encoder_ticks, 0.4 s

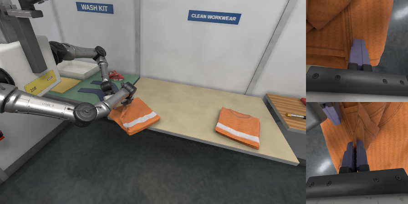R joints 59 -13 -72 58 -103 83 111, 454 224 924, -32 34 -89, 73 68 0, 5. L joints 52 70 -99 125 29 -31 34, 363 253 850, 39 -42 -82, -73 -68 0, 0. Torso joints 399. Base. Camera 703 -648 1555, -4 82 -57, 100 8 5
2716,1898,1230,2710,873,2991,3315,5,2635,2843,922,3473,2378,1690,2432,0,399,0,0,2048

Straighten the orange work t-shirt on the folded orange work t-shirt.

2716,1898,1230,2711,873,2990,3315,0,2625,2837,924,3462,2368,1695,2438,0,399,0,0,2048
